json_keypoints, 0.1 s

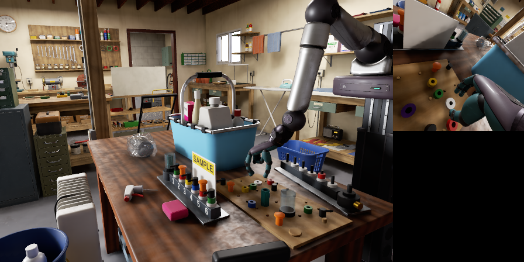R 547 -74 53, -1 0 -100, 52 -86 0, 37, tips 15 21 124, 24 73 125, 6 73 125, -10 40 66, -21 39 59. Base. Camera 1165 652 435, -44 -87 -22, -89 45 -3
{"arm": {"points": [547.3, -73.9, 173.5, 531.8, -49.0, 53.6, 561.5, -98.2, 53.3], "thumb": [15.3, 20.6, 124.4], "index": [23.8, 73.1, 125.5], "middle": [6.3, 73.2, 125.4], "ring": [-9.9, 40.2, 65.6], "little": [-21.0, 39.1, 59.3]}, "base": [0.0, 0.0, 0.000]}

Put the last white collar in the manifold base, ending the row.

{"arm": {"points": [547.3, -74.1, 168.7, 531.9, -49.4, 48.8, 561.5, -98.4, 48.6], "thumb": [15.4, 20.6, 124.5], "index": [23.9, 73.5, 125.5], "middle": [6.3, 73.9, 125.5], "ring": [-9.9, 40.2, 65.4], "little": [-21.0, 39.8, 58.4]}, "base": [-0.1, 0.0, 0.000]}
